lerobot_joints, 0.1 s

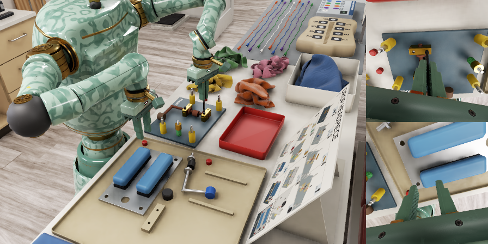R joints 107 58 -92 134 -121 109 45, 382 -215 131, 1 1 -100, -6 -100 -1, 30. L joints 119 21 -108 106 -104 90 -146, 459 60 118, -1 1 -100, -33 -94 0, 4. Torso joints 242. Base. Camera 881 -894 737, -39 72 -57, 90 44 -6
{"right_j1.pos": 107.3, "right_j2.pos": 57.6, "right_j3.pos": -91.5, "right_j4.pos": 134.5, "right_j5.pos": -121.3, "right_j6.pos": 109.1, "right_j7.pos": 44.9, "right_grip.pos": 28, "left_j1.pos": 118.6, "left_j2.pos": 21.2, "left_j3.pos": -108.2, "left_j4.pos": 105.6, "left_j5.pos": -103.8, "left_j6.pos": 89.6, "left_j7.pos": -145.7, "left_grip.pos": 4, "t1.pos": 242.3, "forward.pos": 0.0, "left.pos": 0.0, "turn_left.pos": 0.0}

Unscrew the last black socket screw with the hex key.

{"right_j1.pos": 107.3, "right_j2.pos": 57.6, "right_j3.pos": -91.5, "right_j4.pos": 134.5, "right_j5.pos": -121.3, "right_j6.pos": 109.1, "right_j7.pos": 44.9, "right_grip.pos": 28, "left_j1.pos": 118.2, "left_j2.pos": 21.1, "left_j3.pos": -108.4, "left_j4.pos": 105.5, "left_j5.pos": -104.0, "left_j6.pos": 89.3, "left_j7.pos": -145.5, "left_grip.pos": 0, "t1.pos": 242.3, "forward.pos": 0.0, "left.pos": 0.2, "turn_left.pos": 0.0}
